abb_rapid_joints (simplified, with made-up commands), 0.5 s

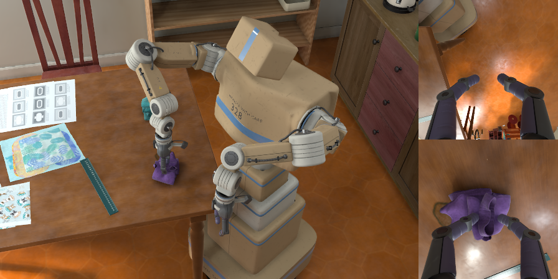R joints 117 20 -123 114 -59 12 141, 356 -184 832, -1 0 -100, 77 64 -1, 32, tips 0 -25 146, 0 24 147. L joints 130 18 -127 94 -61 29 45, 449 205 936, 8 -3 -100, 49 87 1, 30, tips 0 24 146, 0 -23 147. Torso joints 418. Base. Camera 1100 829 2265, -48 -50 -72, -73 69 1
T_ROB_R: MoveAbsJ [116.6,19.6,-122.6,113.7,-59.3,11.8,140.7], v10, fine, tool0;
T_ROB_R: g_MoveTo 32.1;
T_ROB_R: Set_thumb [0.0,-24.6,146.0];
T_ROB_R: Set_index [0.0,24.1,146.9];
T_ROB_L: MoveAbsJ [129.9,18.5,-126.8,94.3,-60.7,29.3,44.5], v10, fine, tool0;
T_ROB_L: g_MoveTo 30.2;
T_ROB_L: Set_thumb [0.0,23.9,146.1];
T_ROB_L: Set_index [0.0,-22.9,146.7];
Set_torso [418.2];
Set_base [0.0,0.0,0.0];

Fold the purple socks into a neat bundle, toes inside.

T_ROB_R: MoveAbsJ [116.9,20.4,-122.6,115.0,-59.4,11.3,141.1], v20, fine, tool0;
T_ROB_R: g_MoveTo 15.7;
T_ROB_R: Set_thumb [0.0,-16.0,146.0];
T_ROB_R: Set_index [0.0,14.5,147.0];
T_ROB_L: g_MoveTo 30.4;
T_ROB_L: Set_thumb [0.0,24.0,146.0];
T_ROB_L: Set_index [0.0,-23.9,147.0];
